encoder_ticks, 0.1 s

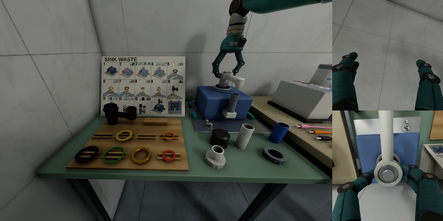R joints 75 79 -53 65 91 -93 -59, 524 -519 183, -5 1 -100, 46 89 -1, 50, tips 0 -33 145, 12 34 146, -12 33 147. L joints 165 -17 43 58 98 104 -166, 357 34 901, 91 40 -10, 0 -22 -97, 126, tips 0 75 145, 12 -74 147, -12 -74 147. Torso joints 445. Base. Head -27 29. Camera 186 -42 278, 78 -40 -48, -46 -89 0
2898,2950,1450,2786,3079,986,1375,50,0,-33,145,12,34,146,-12,33,147,3930,1858,2538,2702,3166,3227,162,126,0,75,145,12,-74,147,-12,-74,147,445,0,0,2048,1739,2373

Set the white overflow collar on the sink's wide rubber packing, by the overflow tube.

2898,2948,1439,2786,3083,996,1375,35,0,-11,139,12,16,142,-12,15,143,3929,1859,2538,2702,3166,3227,162,126,0,75,145,12,-74,147,-12,-74,147,445,0,0,2048,1739,2373
